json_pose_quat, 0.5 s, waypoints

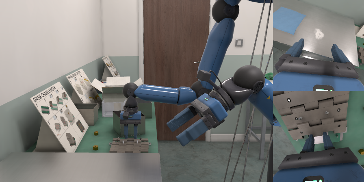R 487 -306 37, 1 0 -100, 97 -26 1, 31. L 484 288 266, 81 -9 -57, -11 -99 0, 94. Base. Camera 739 944 512, -22 -96 -19, -97 22 -1
{"right": {"position": [0.487, -0.306, 0.037], "rotation": [0.004, 0.792, 0.610, 0.006], "gripper": 0.031}, "left": {"position": [0.484, 0.288, 0.266], "rotation": [0.026, 0.886, -0.047, 0.461], "gripper": 0.094}, "base": [0.000, 0.000, 0.000]}

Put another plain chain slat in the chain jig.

{"right": {"position": [0.487, -0.306, 0.051], "rotation": [0.006, 0.792, 0.610, 0.001], "gripper": 0.000}, "left": {"position": [0.485, 0.287, 0.266]}}
